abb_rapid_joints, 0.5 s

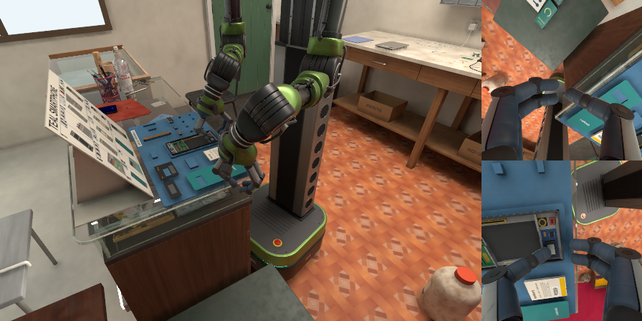R joints -43 -7 106 -30 -79 -122, 379 -2 21, -7 2 -100, -97 24 8, 26, tips 0 -24 133, 12 19 131, -12 19 130. L joints 17 10 92 40 -95 103, 534 286 56, 0 0 -100, 41 -91 0, 8, tips 0 13 129, 12 -12 131, -12 -11 131. Torso joints 787. Base. Camera 862 657 501, -54 -60 -59, -73 69 -3
T_ROB_R: MoveAbsJ [-43.3,-6.9,106.0,-29.9,-79.3,-122.4], vmax, fine, tool0;
T_ROB_R: g_MoveTo 25.8;
T_ROB_R: Set_thumb [0.0,-23.9,132.9];
T_ROB_R: Set_index [11.5,19.0,131.0];
T_ROB_R: Set_middle [-11.5,19.0,130.5];
T_ROB_L: MoveAbsJ [16.9,9.8,92.3,39.9,-94.7,103.4], vmax, fine, tool0;
T_ROB_L: g_MoveTo 7.7;
T_ROB_L: Set_thumb [0.0,13.2,129.5];
T_ROB_L: Set_index [11.5,-11.8,130.7];
T_ROB_L: Set_middle [-11.5,-11.4,130.5];
Set_torso [786.7];
Set_base [0.0,0.0,0.0];

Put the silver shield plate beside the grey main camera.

T_ROB_R: MoveAbsJ [-29.3,-11.6,111.4,-30.3,-68.4,-133.5], vmax, fine, tool0;
T_ROB_R: g_MoveTo 6.7;
T_ROB_R: Set_thumb [0.0,-8.1,124.7];
T_ROB_R: Set_index [11.5,10.7,127.9];
T_ROB_R: Set_middle [-11.5,10.6,127.4];
T_ROB_L: MoveAbsJ [17.0,9.7,92.4,39.9,-94.7,103.4], vmax, fine, tool0;
T_ROB_L: Set_thumb [0.0,13.2,129.4];
T_ROB_L: Set_index [11.5,-11.5,130.5];
T_ROB_L: Set_middle [-11.5,-11.7,130.7];
Set_base [0.2,-0.1,0.0];
